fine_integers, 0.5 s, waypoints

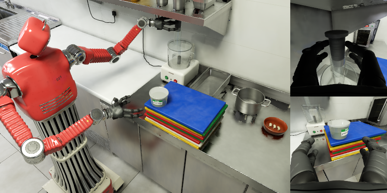R 478 251 214, 32 93 -17, 94 -33 1, 122, tips 19 -70 146, 18 69 147, -18 69 147, -18 -69 147. L 365 856 466, 86 50 -1, 50 -86 -6, 37, tips 18 22 146, 18 -31 150, -18 -39 146, -18 39 146. Camera 1183 -477 1117, -50 59 -64, 78 62 -4
47757,25146,21381,-15993,-11440,-13466,12227,1868,-6958,14625,1842,6869,14651,-1842,6940,14674,-1842,-6925,14684,36507,85586,46581,-19282,-4593,-18804,3695,1849,2235,14646,1842,-3060,14989,-1842,-3882,14632,-1842,3897,14634

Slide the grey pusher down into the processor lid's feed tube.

47728,25146,21388,-15993,-11442,-13468,12238,1826,-6896,14627,1842,6960,14670,-1842,6883,14659,-1842,-6888,14601,36588,85688,43638,-19326,-4598,-18751,2229,1850,1926,14563,1842,-2552,14876,-1842,-3911,14635,-1842,3927,14637
